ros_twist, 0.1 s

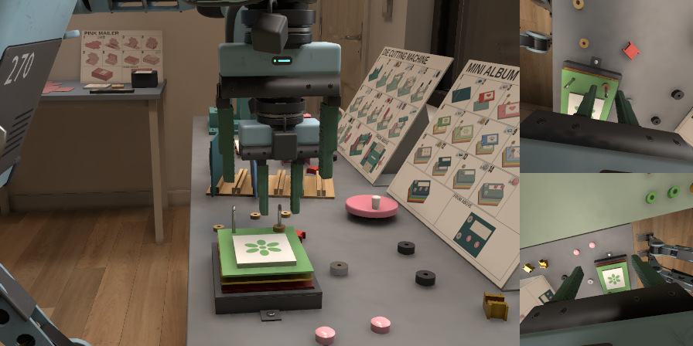R 435 -308 201, 1 -1 -100, -100 -4 -1, 87. L 463 -94 86, 0 0 -100, 100 5 0, 34. Base. Camera 374 -842 348, 8 96 -27, 100 -8 0

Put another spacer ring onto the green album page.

right_twist: {linear: {x: 0.000, y: 0.000, z: 0.000}, angular: {x: 0.00, y: 0.00, z: 0.00}}
right_gripper: {position: 0.087}
left_twist: {linear: {x: 0.032, y: 0.175, z: 0.109}, angular: {x: 0.00, y: -0.01, z: -0.74}}
left_gripper: {position: 0.034}
cmd_vel: {linear: {x: 0.000, y: 0.000}, angular: {z: 0.00}}
